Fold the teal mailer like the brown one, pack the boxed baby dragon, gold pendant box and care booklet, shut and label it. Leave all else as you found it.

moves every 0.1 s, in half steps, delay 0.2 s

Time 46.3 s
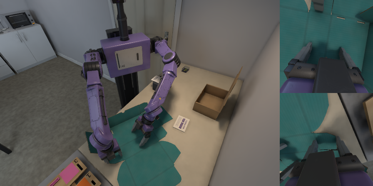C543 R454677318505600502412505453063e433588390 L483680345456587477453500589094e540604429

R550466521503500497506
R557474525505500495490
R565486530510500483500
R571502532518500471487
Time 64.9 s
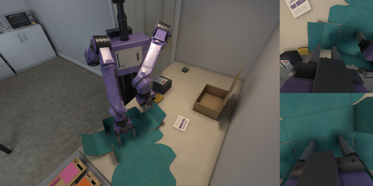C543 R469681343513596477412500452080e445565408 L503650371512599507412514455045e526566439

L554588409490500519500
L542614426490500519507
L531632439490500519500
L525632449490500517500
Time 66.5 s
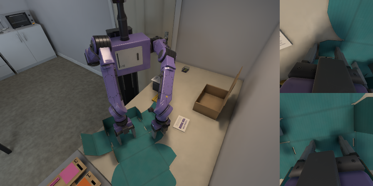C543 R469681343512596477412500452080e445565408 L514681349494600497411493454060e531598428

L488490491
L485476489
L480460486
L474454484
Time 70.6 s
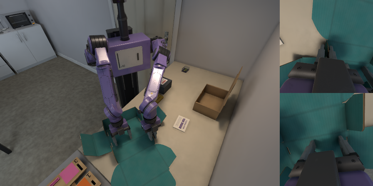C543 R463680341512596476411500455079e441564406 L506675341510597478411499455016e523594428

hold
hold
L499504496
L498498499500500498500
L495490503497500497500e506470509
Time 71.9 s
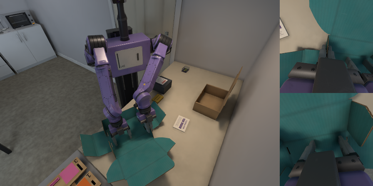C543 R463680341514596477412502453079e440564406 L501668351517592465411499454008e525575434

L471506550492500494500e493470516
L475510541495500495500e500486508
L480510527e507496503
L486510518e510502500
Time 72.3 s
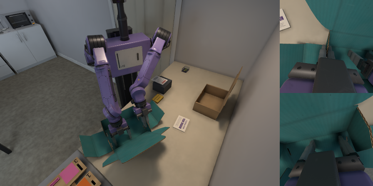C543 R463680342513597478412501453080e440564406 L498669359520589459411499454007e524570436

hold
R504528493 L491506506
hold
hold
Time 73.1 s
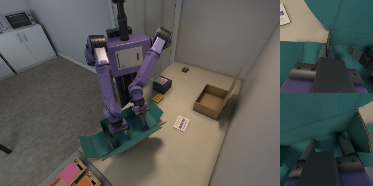C543 R463681342512597477412500453080e441564406 L496670362522588457412499453007e525570437

L487512513495492495500e491504498
L484518518493496496500e488500501
L482522521495498497500e491502498
L484526518e497506497
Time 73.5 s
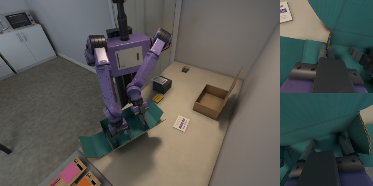C543 R463681342512597477412500453080e441565406 L495671364527585455414500448007e524572436

L487528515e501512494
L490524509e501510496
Le501508496
hold
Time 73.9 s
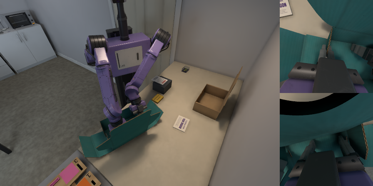C543 R463681342512596477412500453080e441565406 L493673367527584454415499448007e523572435

hold
hold
L496512493504488499500e496518493
L491512490505476497500e492534485
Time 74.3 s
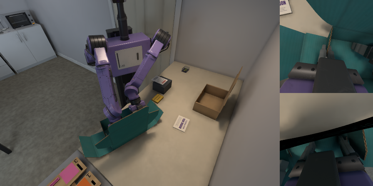C543 R463681342512596476412500453080e441565406 L492674367527584454415499448006e523573435

L489512488507468494500e489546480
L489512488507468494500e489548480
L490518492506476499500e498542484
L491524498503486503500e509534488
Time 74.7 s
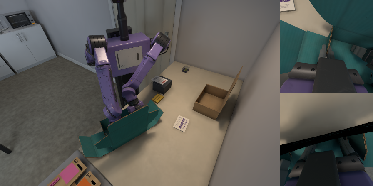C543 R463681342512596477412500453080e441565406 L491674367535584459423502436006e522578433

L492532502502494508500e519524491
L495534503500498510500e523520493
L498530499e517516494
L499526496
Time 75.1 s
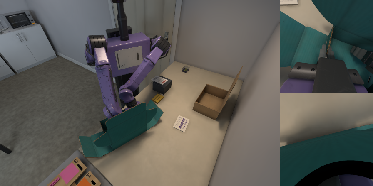C543 R463681342512596476412500453080e441565406 L489676368536585461427500432007e523582431

hold
hold
hold
R502496489502504500489
R502456491502504500478
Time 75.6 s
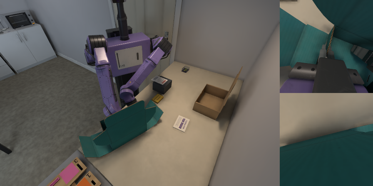C543 R463681342513596476412500453080e441565405 L489676368534586461427498432006e525583431

R502414491
R501380494500502500491
R489382498496500499500
R473400498490498494496
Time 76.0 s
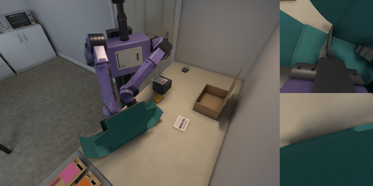C543 R462673341513596476411500454049e440558411 L488676368534586462427499432006e525583431

R448434498481496488500
R428464499474492484497
R414488502467490481500
R413504504465490482491
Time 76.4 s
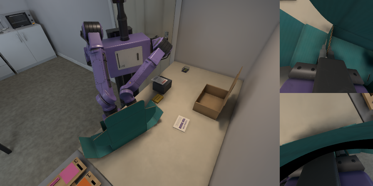C543 R457657341517594470412500453042e429548417 L489676368533586462427499432006e525583431

R425530505469492483500
R444560507476494487489
R466592506
R482610502493500497492
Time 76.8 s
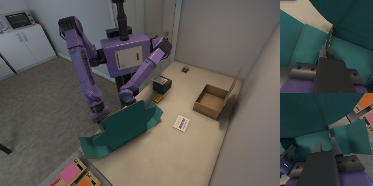C543 R444658342528584454414501448023e402548413 L488676368533586462427499432006e526583431

R494602499
R498590500502500501500 L505522497
R507554484
R512530474
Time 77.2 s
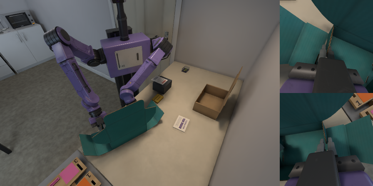C543 R441673343530581450415500448014e394559403 L489677368534586461427498432007e525583431

R519516467500500500497
R521512460500500500485
R515510468
hold
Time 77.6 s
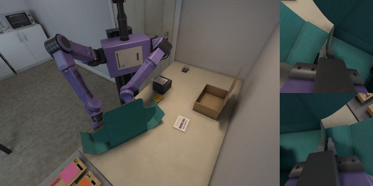C543 R443677340530582451415500447009e398561400 L489677368534586461427498432007e525583431

hold
hold
hold
L500508498502500501520
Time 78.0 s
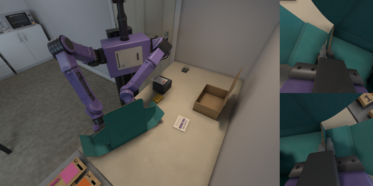C543 R444677338529582451415499447007e400562399 L489677367534585461427498432006e525583431

L500496498
L500458498
L501412498e519450520
L502378500e525436527
L509372502500502500495e535436533
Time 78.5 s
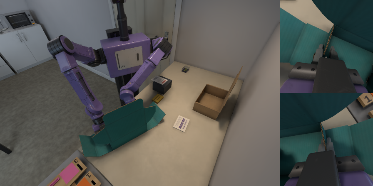C543 R444677337530582452415500447007e399562400 L489674367534586461427498432026e526580432

L536394512503506505500e566440538
L565424524505512513495e605450545
L595456535507516519500e640468555
L611480544507520523495e657488565
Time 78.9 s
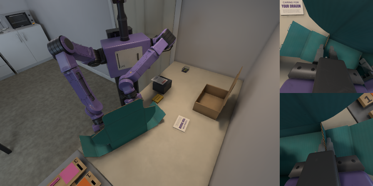C543 R444677337530582451415500447007e399562399 L491657368532586461426497433021e531572436

L618494548509522522500e662508575
L619500550509522522497e658524584
L616508548509524522500e649540592
L607524544509522522500e630552588
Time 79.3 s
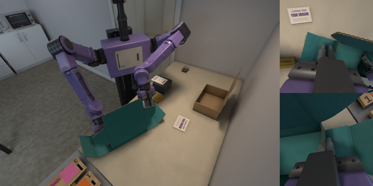C543 R444677337530582451415500447007e399562400 L509651375516591462419490442007e561569449

L575560531506516517500e589558555
L538592514502508510527e544556512
L499602496499502502500e504546474
L476588485492500500540e484534461
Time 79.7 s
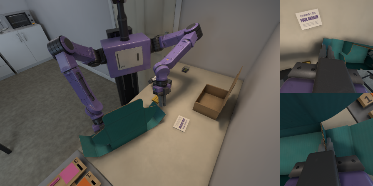C543 R444677337530582451415499447007e399562399 L525656382501593464415482451007e578577460

L467552481484498504528e487524470
R499506496500500498500 L467520483477496507532e497516488
L470490485474494510500
L470472485470494511504
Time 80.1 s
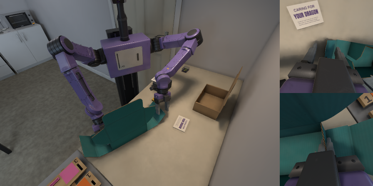C543 R444677337530582451415500447007e399562399 L522668380500592460415479452076e577582455

L461464476472494513500
L450464471475496514500
L440472465477496516500
L434482462481496517495
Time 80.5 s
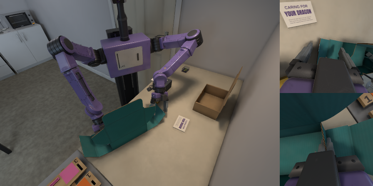C543 R444677337530582451415500447007e399562399 L517664378496584446418466453090e577582455

L431492459484498518500
L429500459488500517485e474530461
L431504459
L431504459497500505484
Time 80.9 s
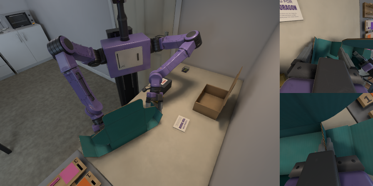C543 R444677337530582451415500448007e399562399 L507661372490577437423454456074e573584450

L435500460504500491500
L440500465511500479490
L457506473517500469500
R501506498 L471516482520500464494
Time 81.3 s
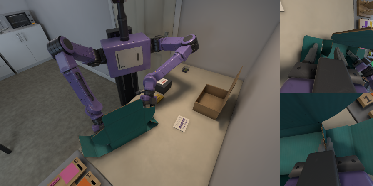C543 R444677337530582451415500448007e399562399 L496662365490577436423453456048e563585442

L486526491524500461500e415494463
L495532495523500460491e420504467
L500536500524500461500e428510472
L505538503520500464491e434516474
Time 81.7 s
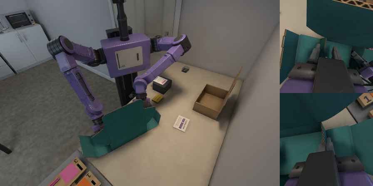C543 R444677337530582451415500448007e399562399 L491664363506584446416474452033e549583435

L507536504519500467500
L509536504516500472496
L515534503513500476500
L521534501510500483493
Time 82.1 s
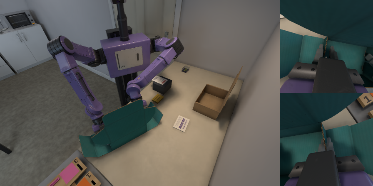C543 R444677337530582451415500448007e399562399 L492670363523587456413497450020e539585432

L516528500
L510524500
L504520499
L502518500500500500503
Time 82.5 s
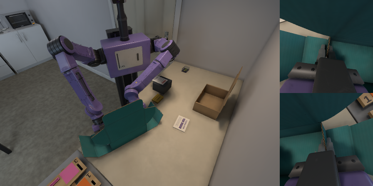C543 R444677337530582451415500448007e399562399 L495675364531587460413508451013e536587431

L500520498
L500524498
L500524498e497518495
L500522500e499516496
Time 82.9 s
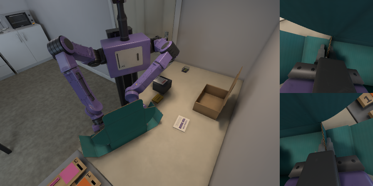C543 R444677337530582451415500448007e399562399 L495678364531587461413508451016e535589430

L500516500e501512498
hold
hold
hold
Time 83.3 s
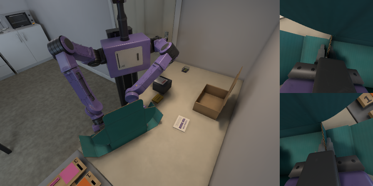C543 R444677337530582451415500448007e399562399 L495680364531586460413508450015e535590430

L500490500
L498464500
L498440500e511464512
L499420502500500500503e514456515
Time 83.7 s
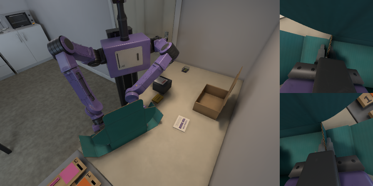C543 R444677337530582451415500448007e399562400 L495679364531586460413508451016e536589430

L496406507502500501500e517450519
L493398516505500503526e520444524
L485414532513500513500e530454524
L477442551522498524526e540472521
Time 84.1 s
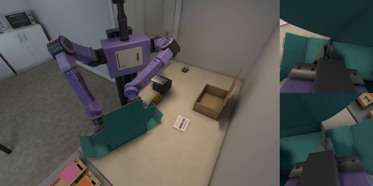C543 R444677337530582451415500448007e399562399 L495666365530587460413508451032e538581433

L472466564530498530500e547488518
L473480568532498531500
L479488550524498525500
L487496530
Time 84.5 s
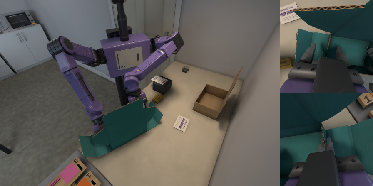C543 R444677337530582451415500448007e399562399 L491656373520594471413503451070e545577436

hold
L499502502
hold
hold
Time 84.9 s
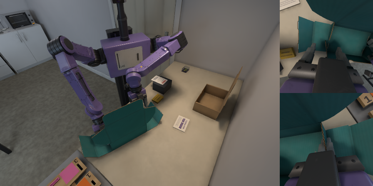C543 R444677337530582451415500448007e399562399 L489655378511597479413499450070e548577437

hold
hold
L498500500
hold
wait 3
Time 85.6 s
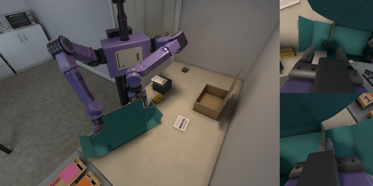C543 R444677337530582451415500448007e399562399 L489655379511597479413499450070e548577437

L494530499500500500496
L489558496500498500480e488530484
L484578493e480540478
L481574488500498500490e476542477
L474552484e470534478
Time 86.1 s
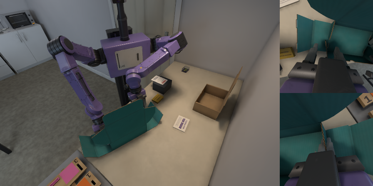C543 R444677337530582451415500448007e399562399 L488660379512597479414499450050e546580435

L465530482
L464510480
L467504481
hold
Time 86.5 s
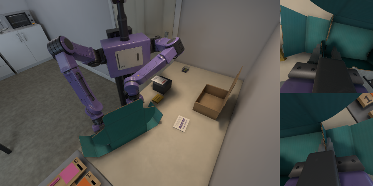C543 R444677337530582451415500448007e399562399 L484668376512597479414500449040e541585432

hold
L507494503
L518488508
L519486510
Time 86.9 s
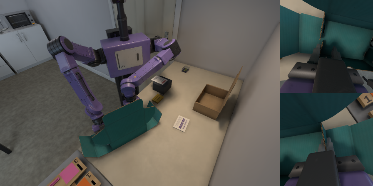C543 R444677337530582451415500448007e399562399 L481668374512597479414500449040e538585431

hold
hold
hold
hold
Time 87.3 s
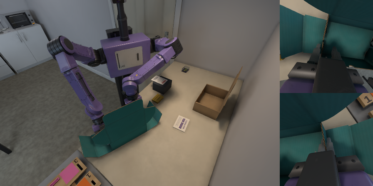C543 R444677337530582451415500447007e399562399 L483666376512597479414499449040e541583433

hold
L504458499e510484508
L515422503500500502490e525466519
L545416510498502511500e570464537
